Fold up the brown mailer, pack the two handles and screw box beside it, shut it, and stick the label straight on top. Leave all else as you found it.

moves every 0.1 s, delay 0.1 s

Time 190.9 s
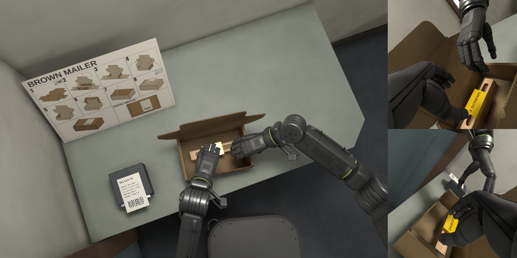C579 R542806287477597493407476471043t512512605i517568606m504567605r490568602l476570592e629765251 L515798281509596525469527409051t513493605i518428606m503431606r489429602l478431593e491781178

R525492509491518514500 L476511493503522497500t500496500i500501500m500502500l499498498
R526493510491519514500r500502500l500501500 L476511493502522497500t499499500i500501500m500501500l500496498
R526493510491519513500 L476511493502521497500t500497500i500502500m500501500l500499499
R526493509491519513500 L476511493502522497500t499500500i500501500
R525493508491518513500 L477511493503522497500
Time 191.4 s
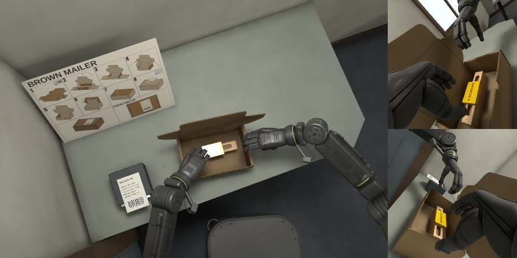C579 R552802291455589489411455503061t512502605i517576605m504576605r490577602l477577591e641772240 L505804278521595523441532426043t513488605i518432606m503433606r489431602l477429591e471768179

R525493508491518514500 L477510493503522497500t500501500
R524493508491518514500 L478510493503522497500
R525494508491519514500 L478510494503522497500m500499500
R525494508491519513500 L478511493503523497500
R525494508491519513500 L478511493503523497500e495496528
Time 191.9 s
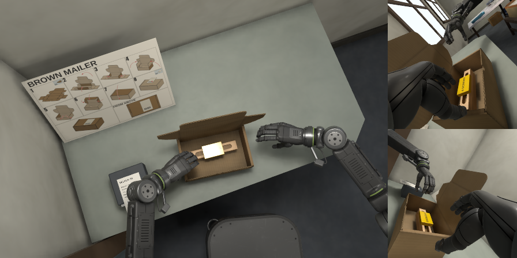C579 R561799295438578492423442529061t512502605i517576605m504576605r490577602l477577591e646776232 L496808275531593519424537446044t513489605i518432606m503433606r489431602l477430591e469766184

R525493508491518513500 L478511493503523497500e492491531
R524493508491518514500 L478510494503521497500e490488531
R524493508491518514500 L484506496502515498500
R524494508491519514500 L491503497
R524493508491519513500
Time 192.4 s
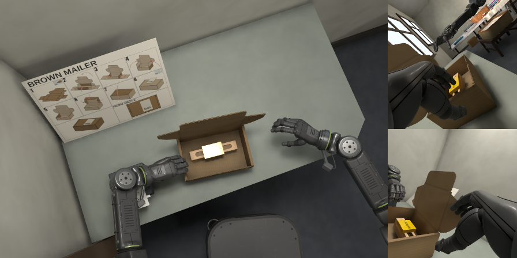C579 R570796299424565501446436555061t512502605i517576605m504576605r490577602l477577591e650780222 L488813273541590512414543473044t513489605i518432606m503432606r489431602l477430591e466763195

R522493508491519513500
R520494509491519513500
R516495509491518514500
R513496510491518514500
R509495511492518514500
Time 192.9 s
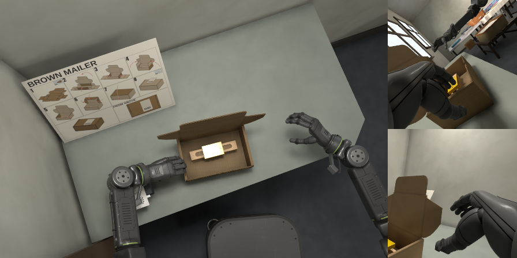C579 R578794304415550515476437574061t512502605i517576605m504576605r490577602l477577591e649783213 L487813272541590511413543475044t513489605i518432606m503432606r489431602l477430591e466763196

R506495512491519513500
R503496512491519513500
R500497513491519513500
R497497514491519514500
R493498515491519514500
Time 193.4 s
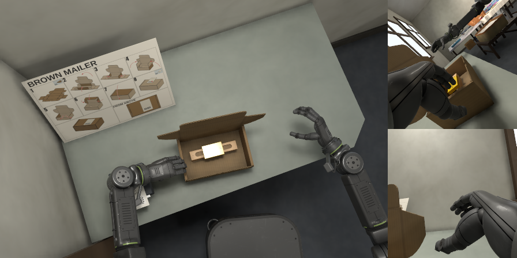C579 R580792309413537532508446584061t512502605i517576605m504576605r490577602l477577591e643785207 L487813272541591511413542475044t513489605i518432606m503432606r489431602l477430591e466763196

R490498516491519513500
R487498517491519513500e483501509
R486498517491519513500e482500512
R485499517491518513500e479500514
R484499517491518513500e481498517
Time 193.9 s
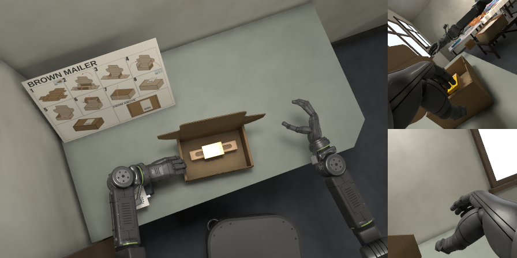C579 R576790317418526551540462583061t512502605i517576605m504576605r490577602l477577591e636786209 L487813272541591511413542475044t513489605i518432606m503432606r489431602l477430591e466763196

R485499516491519513500e481497520
R486500515491519513500e481496521
R487500513491519513500e481496521
R488503512491518513500e480494522
R488513513491518513500e475493523
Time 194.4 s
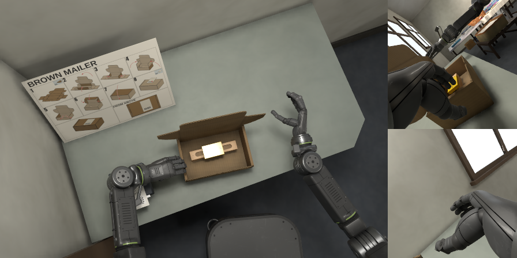C579 R570790325430519568566482573061t512502605i517576605m504576605r490577602l477577591e628785216 L487813272541591511413542475044t513489605i518432606m503432606r489431602l477430591e466763196

R488523513492516512500e472491523
R491521510494512508500e478492518
R495512505
hold
hold
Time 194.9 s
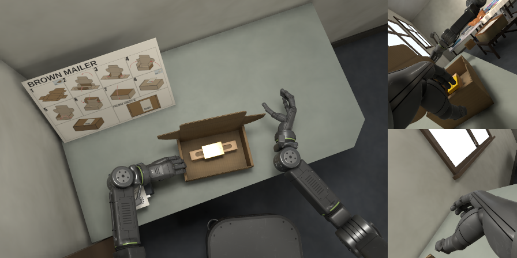C579 R566797330442517580581500559061t512502605i517576605m504576605r490577602l477577591e619782224 L487813273541591511413542475044t513489605i518432606m503432606r489431602l477430591e466763196

hold
hold
R499499498 L501504498
R498499496 L502509497500499500500e499500500
R497499494501499500500 L502516497e499499503
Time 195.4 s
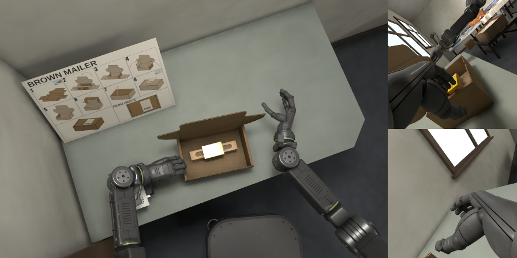C579 R566797330442518580581500559061t512502605i517576605m504576605r490577602l477577591e619782224 L487814272541591511413543475044t513489605i518432606m503432606r489431602l477430591e466763196

R497499493 L501519497e499498506
R496500493 L501515498e500499506
R496500493
R497500491 Lm500504501
R499500488 Lm500505501
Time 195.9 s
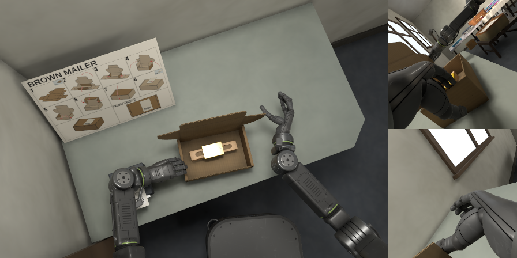C579 R564797327442517579581500559061t512503605i517576605m504576605r490577602l477577591e618783223 L487818272542590513414544474047t513489605i518431606m503429604r489431602l477430591e465762197

R499499483499502500500 Li500502500m500506501
R498499480500504500500t500497499
R496498478500506500500t500496499e497503488 Li500503500m500507502
R493498478500508500500t500494499e497501493 Lm500507502
R490497479500508500500t500493499e497500499 Lm500507502
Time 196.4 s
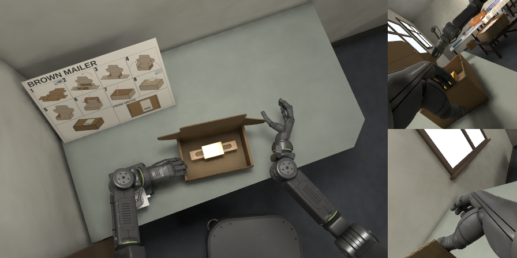C579 R564797321444518581582500557057t513507605i517576605m504576605r490577602l477577591e618784218 L487818272542590513414544475046t513489605i518432605m503430604r489431602l477430591e465762198

R488497480500507500500t500493499e496499501 Lm500507502
R485497481500505500500t500494499e498499504 Li500501499
R484497481e499498505 Lm500507502
R483498482500499500500t500496500e499499502 Lm500508502
R484499483500496500500t500495500i500502500m500502500r500502500l500503499e501501498 Lm500509501
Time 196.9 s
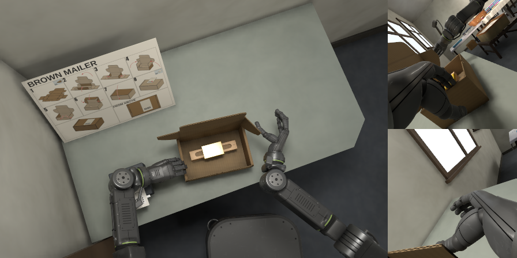C579 R560796313451518586587500549063t512501604i517576605m504576605r490577602l477577591e618784218 L487818272543589513414545475045t513489605i518433605m503430605r489431602l477430591e465762198

R487500487500489500500 Lm500510501
R490500491500483500500t501495500i500503500m500503500r500503500l500503499
R493500498500478500500t501494499i500503500m500503500r500503500l500503499 Li500501501
R493499503500476500500 Li500500501m500511500
R492499506500475500500t501492499
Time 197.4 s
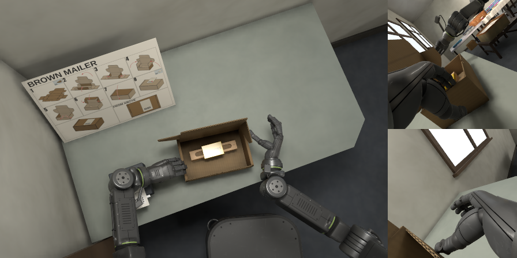C579 R554796308439518577578500562066t512500605i518580606m504579605r490580602l477581590e623785218 L487818272543589513414545475045t513489605i518433605m503430606r489431602l477430591e465762198

R491499507500475500500 Lm500511500
R490500507500475500500t501492499
R489500506500475500500 Lm500511500
R488500506500476500500
R488499505500476500500t501498499
